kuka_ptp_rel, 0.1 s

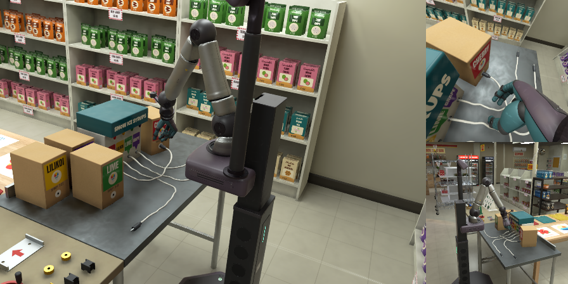R joints 3 23 -7 128 132 -21 -36, 439 -104 154, 38 26 -89, -17 -92 -34, 31, tips 15 24 124, 24 70 126, 6 70 126, -10 41 66, -22 39 59. Torso joints 787. Base. Camera -471 1263 885, 38 -83 -41, -89 -45 9

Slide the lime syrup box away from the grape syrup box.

PTP_REL {A1 -3.34, A2 -1.15, A3 2.23, A4 -0.89, A5 1.03, A6 -5.00, A7 2.05}
GRIP(30.7)
